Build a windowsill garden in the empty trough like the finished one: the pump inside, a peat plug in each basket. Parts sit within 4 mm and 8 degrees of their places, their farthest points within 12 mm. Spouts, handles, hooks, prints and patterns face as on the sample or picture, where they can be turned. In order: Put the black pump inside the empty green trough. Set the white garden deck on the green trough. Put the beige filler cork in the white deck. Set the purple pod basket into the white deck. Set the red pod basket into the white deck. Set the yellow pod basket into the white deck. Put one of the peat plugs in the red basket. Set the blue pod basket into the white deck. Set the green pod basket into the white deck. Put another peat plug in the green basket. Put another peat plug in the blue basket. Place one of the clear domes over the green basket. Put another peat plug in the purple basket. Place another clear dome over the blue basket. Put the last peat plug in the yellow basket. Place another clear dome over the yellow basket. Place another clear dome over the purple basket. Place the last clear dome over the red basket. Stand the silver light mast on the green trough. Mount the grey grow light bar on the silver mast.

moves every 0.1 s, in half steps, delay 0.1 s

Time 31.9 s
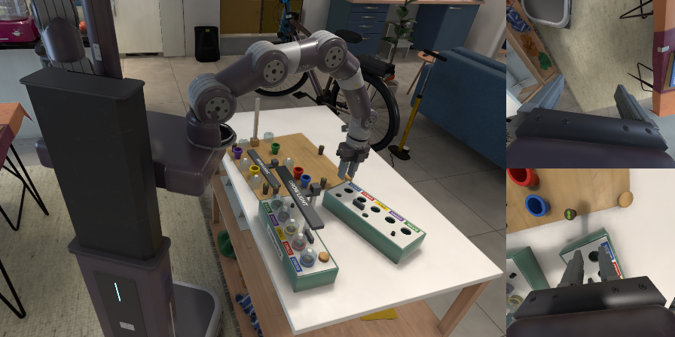C535 R593673496496600505595502531030e551565475 L337627551500600500402500521094e364525507

R551510605528532505500
R554518589522526503500
R547526564516520501500
R530532538512512499500
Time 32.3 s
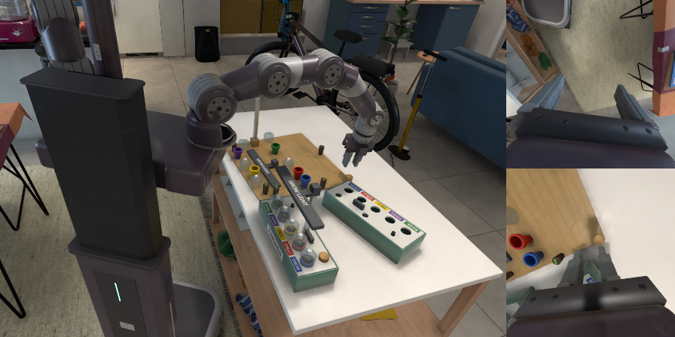C535 R603676514495598520599502513030e554580480 L337627551500600500402500521094e364525507

R513534515
R504524500
hold
R500504498
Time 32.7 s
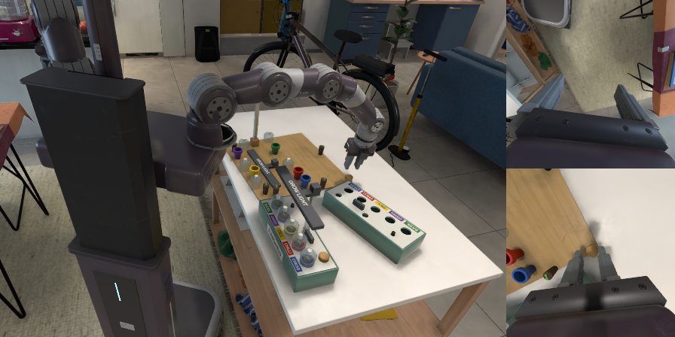C535 R605681516496597523599501511030e554587480 L337627551500600500402500521094e364524507

hold
R498502500500500500512
hold
hold
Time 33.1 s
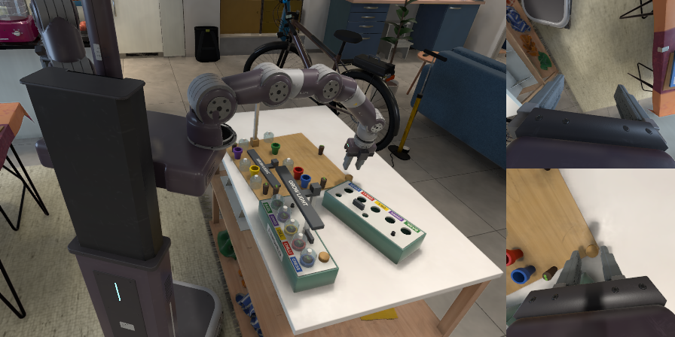C535 R605681516497597523599501511042e554587480 L337627551500600500402500521094e364525507

R500500498
hold
R500510498
R500524498
R500540498
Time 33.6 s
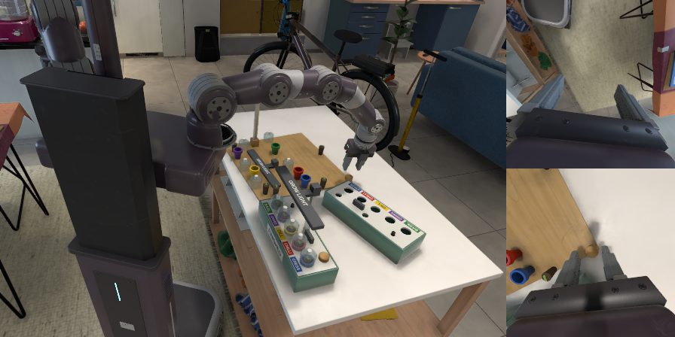C535 R605684516496597523599501511042e554589480 L337627551500600500402500521094e364525507

R500552498
R500546500
R500528500502502498500
R500512500
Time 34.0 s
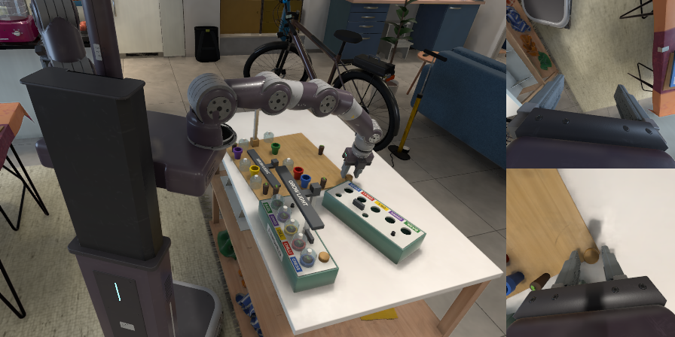C535 R605692516497597524599501510042e554598480 L337627551500600500402500521094e364525507

R498504498
hold
hold
hold
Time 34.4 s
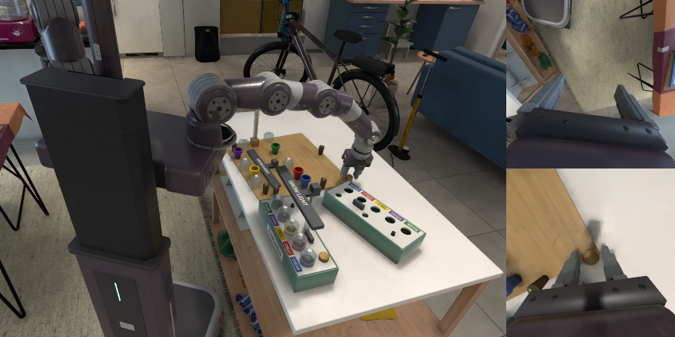C535 R605692516497597524600500510042e554598480 L337627551500600500402500521094e364525507

hold
hold
R500500498
hold
hold
R500502498500500500460
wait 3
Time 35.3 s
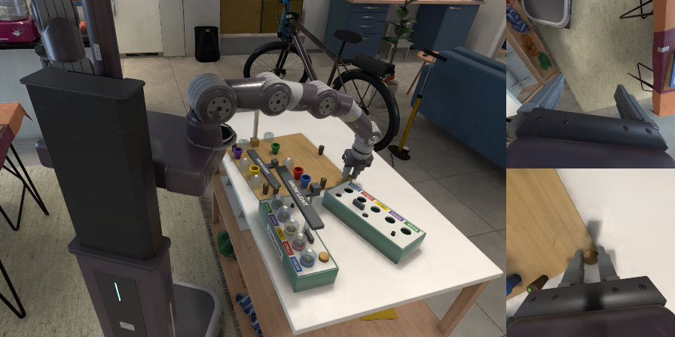C535 R605692516497597524600501510027e554599479 L337627551500600500402500521094e364525507

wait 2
R498500498
R498488498
R498472500500498500500
R492448498500486500500
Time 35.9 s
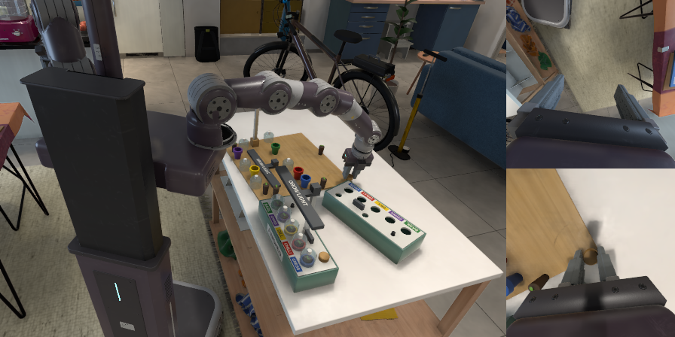C535 R605688516497597524599500512027e554595480 L337627551500600500402500521094e364525507

R484424493500468500500
R469416484500454502500
R451422475498444502500
R436440461498438502500
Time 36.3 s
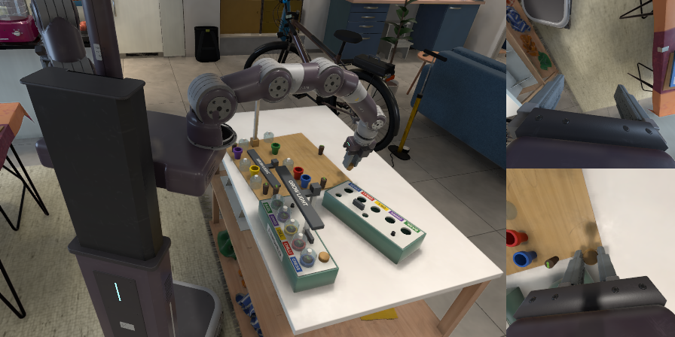C535 R599674513491597522592500540027e554577479 L337627551500600500402500521094e364525507

R429454448500432502500
R433472435500430502500
R444488421498430502500
R459500406498430502500
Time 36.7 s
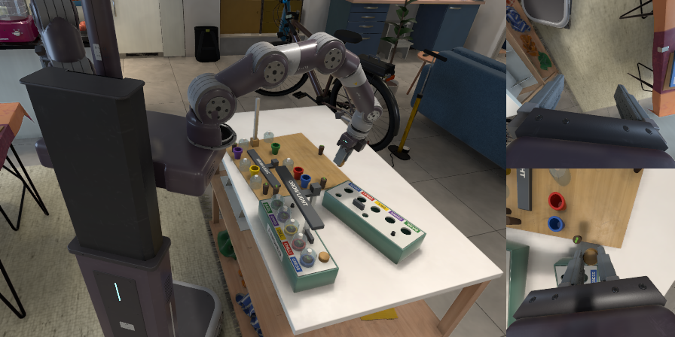C535 R585667498480597513557500582027e551563474 L337627551500600500402500521094e364525507

R476506391498430502500
R491512393498438502500
R505520406498450502500
R509528436498468500500
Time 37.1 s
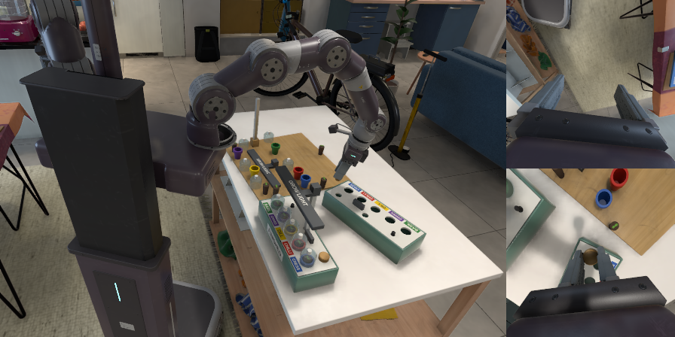C535 R583669480476597505522500598027e553562466 L337627551500600500402500521094e364525507

R506532470498484500500
R500526492
hold
hold
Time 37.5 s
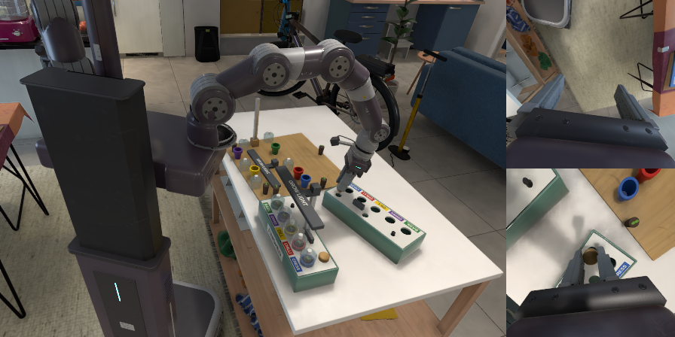C535 R584673476475597502515501599027e554566465 L337627551500600500402500521094e364525507

hold
hold
hold
R498510498
R498518498502500500500
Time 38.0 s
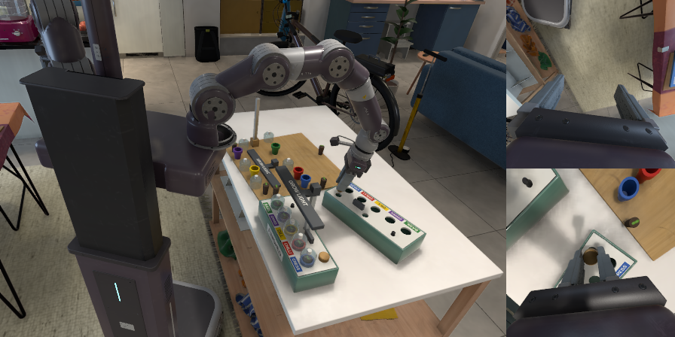C535 R584673476475597503515501599027e554567465 L337627551500600500402500521094e364525507

R498520498
R500518500
R500520500500500498500
R498518498
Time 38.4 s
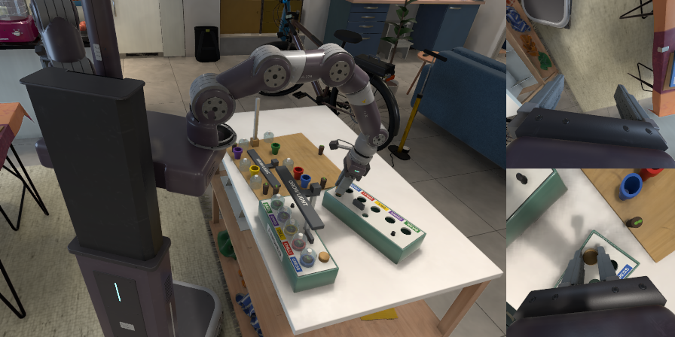C535 R584678476475597503515501599027e555570465 L337627551500600500402500521094e364525507

R498516498
R498514498
R498514498
hold
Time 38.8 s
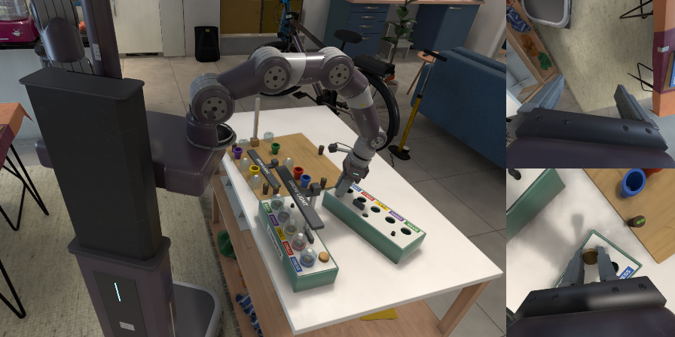C535 R584680476476597503515500599027e556571465 L336627551500600500402500521094e364525507

hold
hold
R498512498
R498516498
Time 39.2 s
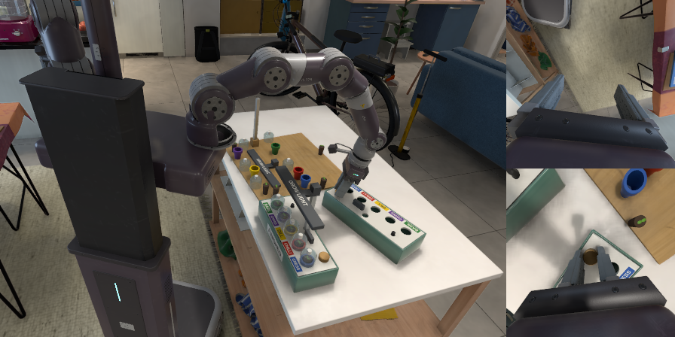C535 R584680476476597503515500599027e556572465 L337627551500600500402500521094e364525507

R498518498
R498516498
R498516498
hold
